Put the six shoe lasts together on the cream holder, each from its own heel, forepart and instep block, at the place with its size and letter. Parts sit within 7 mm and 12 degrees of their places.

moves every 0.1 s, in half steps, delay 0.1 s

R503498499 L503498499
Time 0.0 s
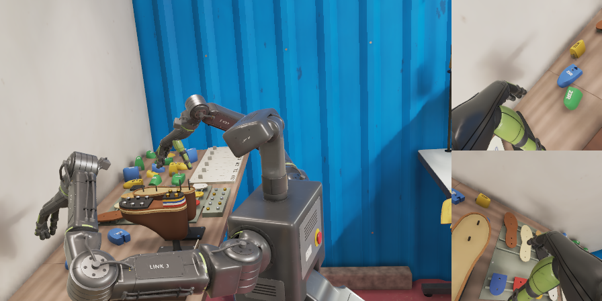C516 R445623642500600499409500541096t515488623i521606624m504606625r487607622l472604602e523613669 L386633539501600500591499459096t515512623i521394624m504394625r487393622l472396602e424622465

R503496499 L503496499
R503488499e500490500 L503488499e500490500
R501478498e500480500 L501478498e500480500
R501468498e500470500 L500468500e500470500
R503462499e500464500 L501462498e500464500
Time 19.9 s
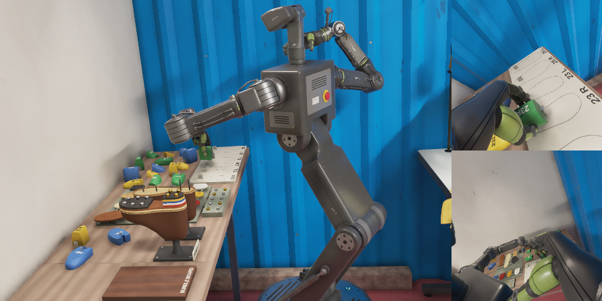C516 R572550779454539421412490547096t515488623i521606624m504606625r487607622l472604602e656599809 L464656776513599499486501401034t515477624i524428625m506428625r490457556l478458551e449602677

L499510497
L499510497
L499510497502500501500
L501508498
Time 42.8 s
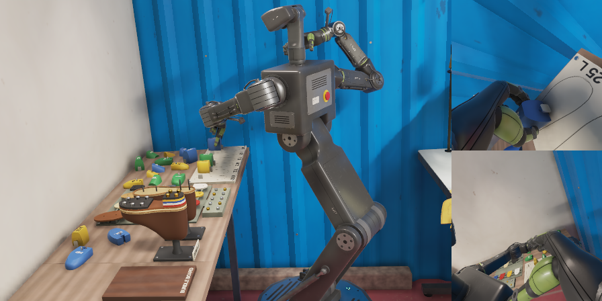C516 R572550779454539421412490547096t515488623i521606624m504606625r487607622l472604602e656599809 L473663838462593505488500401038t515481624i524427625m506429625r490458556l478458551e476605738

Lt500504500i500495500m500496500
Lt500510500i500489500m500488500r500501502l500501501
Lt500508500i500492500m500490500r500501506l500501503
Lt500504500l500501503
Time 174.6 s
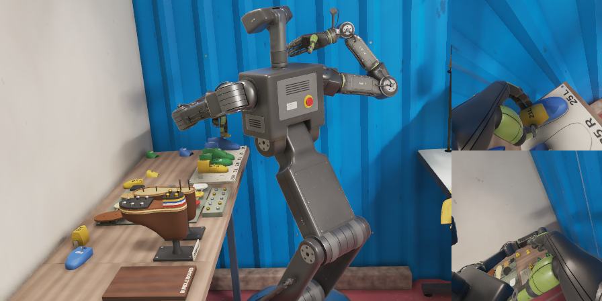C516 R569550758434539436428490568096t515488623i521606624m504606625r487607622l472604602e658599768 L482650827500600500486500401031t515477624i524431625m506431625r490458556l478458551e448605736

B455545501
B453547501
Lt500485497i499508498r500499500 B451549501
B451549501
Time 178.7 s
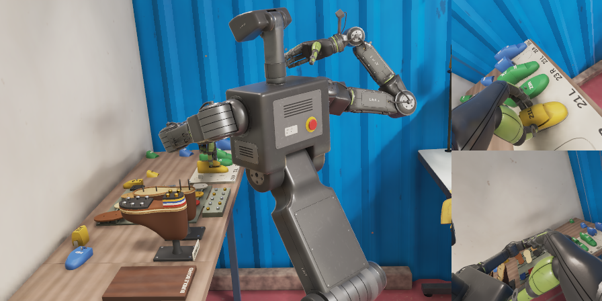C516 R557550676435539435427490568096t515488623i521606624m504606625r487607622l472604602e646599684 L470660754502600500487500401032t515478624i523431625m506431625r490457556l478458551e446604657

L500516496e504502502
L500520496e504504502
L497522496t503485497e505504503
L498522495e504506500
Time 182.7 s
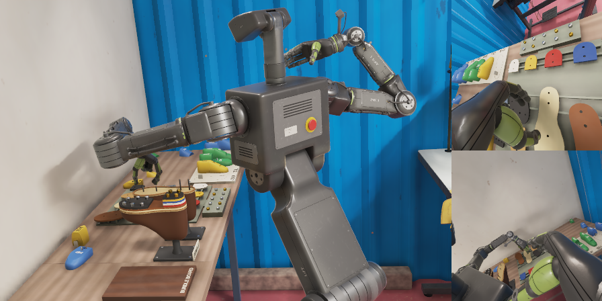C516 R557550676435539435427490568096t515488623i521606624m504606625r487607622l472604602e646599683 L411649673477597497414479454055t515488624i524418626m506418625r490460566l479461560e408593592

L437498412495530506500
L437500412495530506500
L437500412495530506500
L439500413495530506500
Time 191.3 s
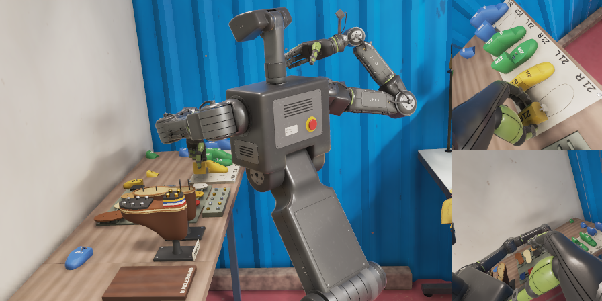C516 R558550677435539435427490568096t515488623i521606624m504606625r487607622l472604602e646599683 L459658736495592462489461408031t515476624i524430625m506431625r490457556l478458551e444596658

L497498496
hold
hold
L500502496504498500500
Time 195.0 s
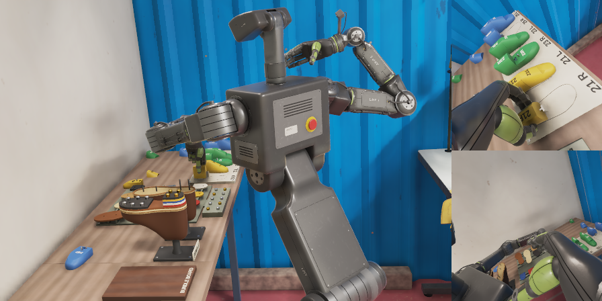C516 R557550677435539435427490568096t515488623i521606624m504606625r487607622l472604602e646599683 L458663735497597477487476404031t515477624i523430626m506431625r490457556l478458551e436602650

L499510497
L499506497
hold
hold
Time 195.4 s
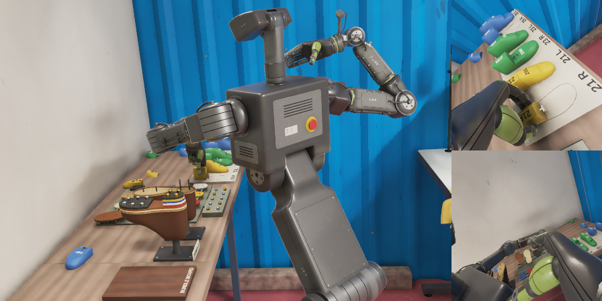C516 R557550676435539435427490568096t515488623i521606624m504606625r487607622l472604602e646599683 L458664735497597477487477404031t515477624i523430626m506431625r490457556l478458551e436603650

L499502497
hold
Lt501486497i499508498m500506498
L499500497t500499500i500499500m500500501
Lt500502500i500498500m500498500
Lt500504500i500496500m500496500
Lt500505500i500494500m500493500r500501502l500501501
Lt500505500r500503503l501502505
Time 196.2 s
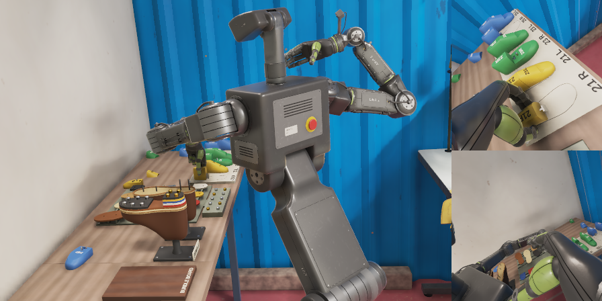C516 R557550677435539435427490568096t515488623i521606624m504606625r487607622l472604602e646599683 L458665735497597477487476404038t515480624i523427626m506428625r490457556l478458551e436603651

Lt500502500r500502506l500501504
L500482496t500509500i501490500m500490500r500501504l501502504
L498456495t500520500i501479500m501479500l501501504
L488438478t500526499i500473498m501472499r500499504l501501504
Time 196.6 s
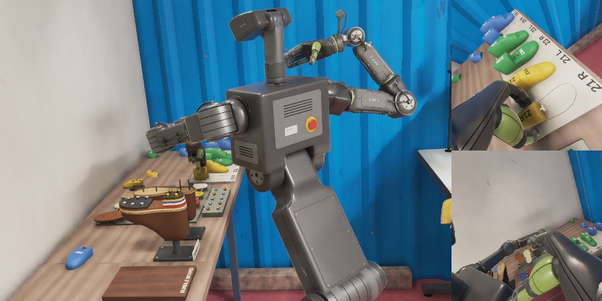C516 R557550677435539435427490568096t515488623i521606624m504606625r487607622l472604602e646599683 L458662735496597477487476404055t515488624i523418626m506419626r490460561l478461556e436602650

L472438448503502499500t500521498i500481498m500479499e446472457
L458452423503504499500r500500502e430478429
L449472409503506499500m500497500r500500502
L447488406504506497500t500501500r500501501
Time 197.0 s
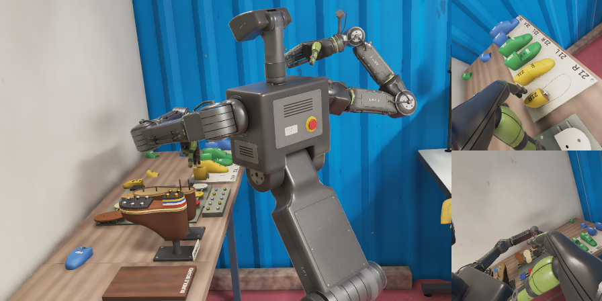C516 R557550677435539435427490568096t515488623i521606624m504606625r487607622l472604602e646599683 L452651724496598479485478404096t515512623i524394624m506394625r490459565l479461559e425597641

L448498404504504497500
L448502404503504499500
L447504406503506499500
L447502406503506499500e469488397
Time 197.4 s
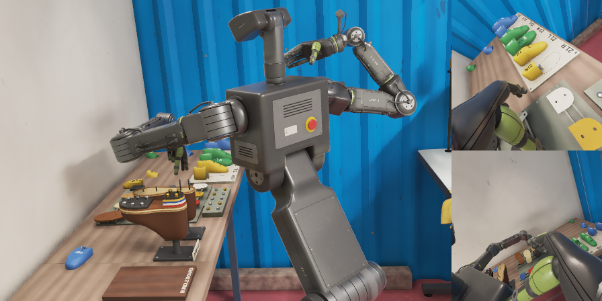C516 R557550677435539435427490568096t515488623i521606624m504606625r487607622l472604602e646599683 L440651703496598482481481404096t515512623i524394624m506393625r490460566l479461559e414598620

L448502404503504499500
L448502404503504499500
L448504404502506496500
L447502406502506496500
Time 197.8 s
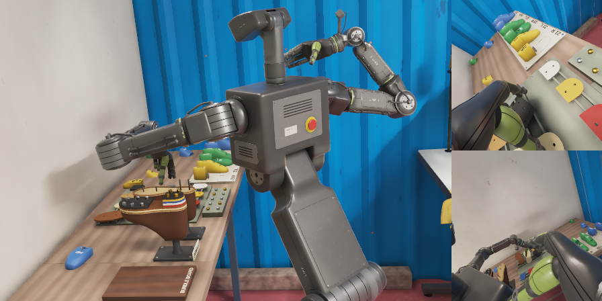C516 R557550676435539435427490568096t515488623i521606624m504606625r487607622l472604602e646599683 L429652683496599485478484404096t515512623i524394624m506393625r490460566l479461559e409596597

L446502408503506499500
L448504407503504499500
L448502407503504499500
L448502407503506499500
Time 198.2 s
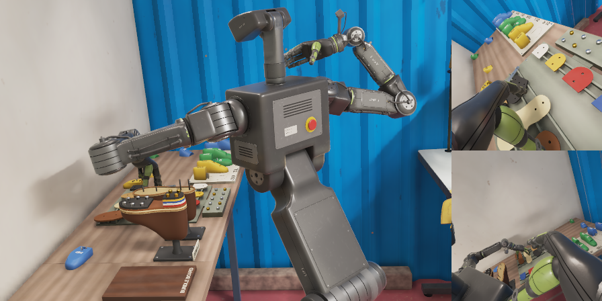C516 R557550676435539435427490568096t515488623i521606624m504606625r487607622l472604602e646599683 L418653662497599487474487404096t515512623i524394624m506393625r490460566l479461559e410592574

L448504407503506499500
L446502408504504497500
L446502408504504497500
L448504407503506499500
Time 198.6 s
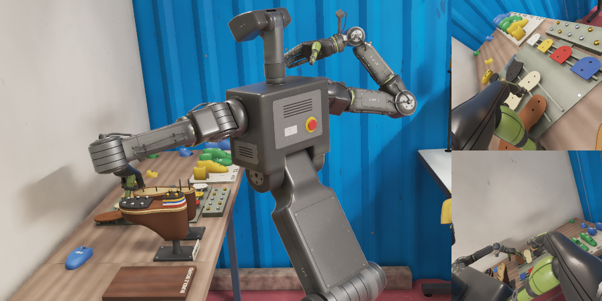C516 R557550676435539436427490568096t515488623i521606624m504606625r487607622l472604602e646599683 L406653642498600491471490405096t515512623i524394624m506393625r490460566l479461559e416586557

L448504407503506499500
L448502409503506499500
L448502409503506499500
L449504409503506499500
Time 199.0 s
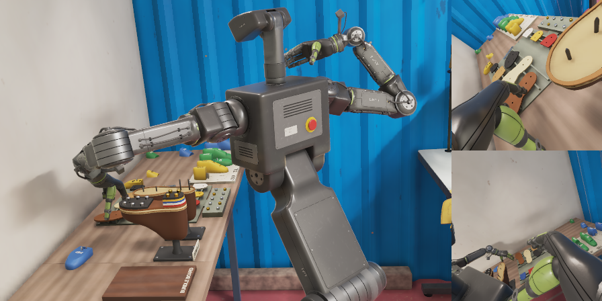C516 R557550676435539436427490568096t515488623i521606624m504606625r487607622l472604602e646599683 L395654622498600493467493406096t515512623i524394624m506393625r490460566l479461559e422579546

L449504409503506499500
L448504409503506499500
L448502409503504499500
L449504409503504499500
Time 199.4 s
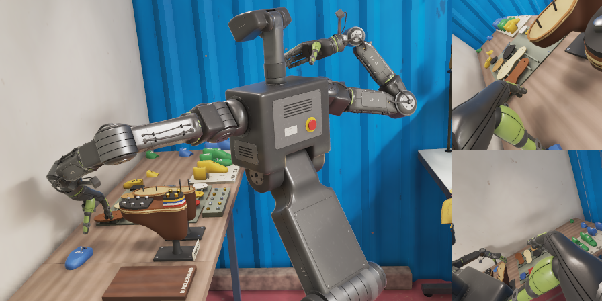C516 R557550676435540436427490568096t515488623i521606624m504606625r487607622l472604602e646599683 L383655601499600496463496407096t515512623i524394624m506393625r490460566l479461559e426575542

L448508411503504499500
L455514421503506499500
L465522440503506499500
L478520464
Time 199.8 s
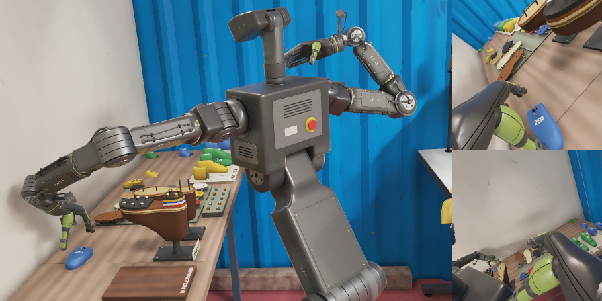C516 R557550676435540436427490568096t515488623i521606624m504606625r487607622l472604602e646599683 L373657583500600499460499408096t515512623i524394624m506393625r490460566l479461559e424577544

L491508487
hold
hold
hold
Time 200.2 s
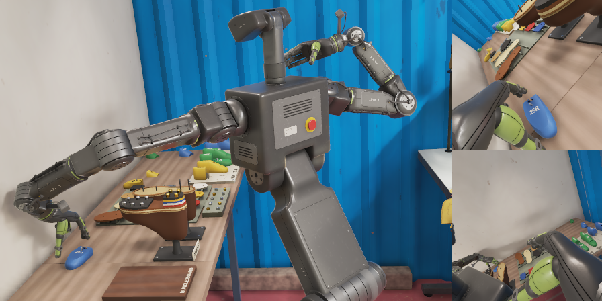C516 R557550676435540436427490568096t515488623i521606624m504606625r487607622l472604602e646599683 L371659580500600500459500409096t515512623i524394624m506393625r490460566l479461559e423579546

hold
hold
L500500504
L501500507
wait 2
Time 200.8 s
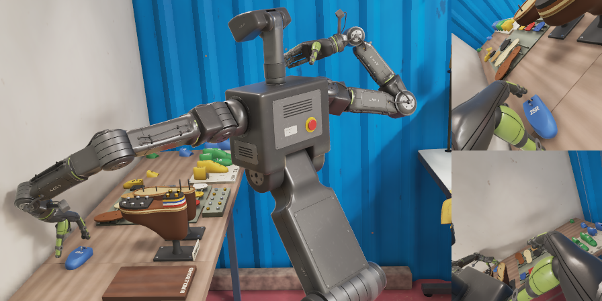C516 R557550676435540436427490568096t515488623i521606624m504606625r487607622l472604602e646599683 L371660580500600499460499409096t515512623i524394624m506393625r490460566l479461559e423579546

L501500503
L503510504
L505522507500502500500
L505530507
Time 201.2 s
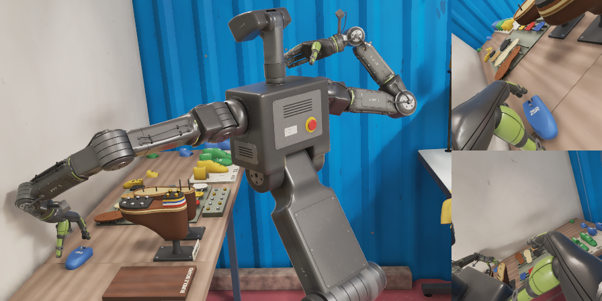C516 R557550676435540436427490568096t515488623i521606624m504606625r487607622l472604602e646599683 L372661581500600499459499409096t515512623i524394624m506393625r490460566l479461559e422580546

L502534505
L501536503
L502534501
L502518501
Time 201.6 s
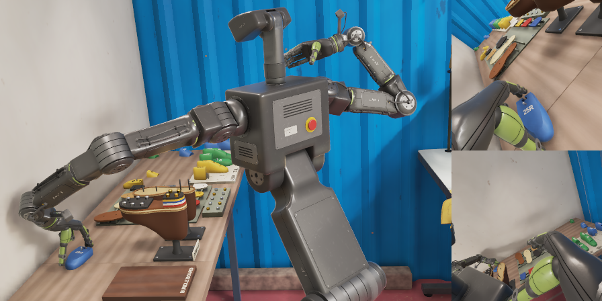C516 R557550676435540436427490568096t515488623i521606624m504606625r487607622l472604602e646599683 L372668581500600499459499409096t515512623i524394624m506393625r490460566l479461559e421583549

L501504503
hold
hold
Lt500495501i500505501m500506500
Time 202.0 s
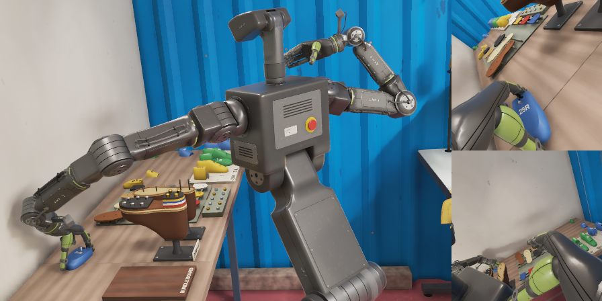C516 R557550676435540436427490568096t515488623i521606624m504606625r487607622l472604602e646599683 L372671581500600499459499409096t515512623i524394624m506393625r490460566l479461559e420584550

Lt500488501i500512501m500512500
Lt500486501i500514501m500512500
Lt500497500i500501500m500506500
Lt500492502i500501501m500501500
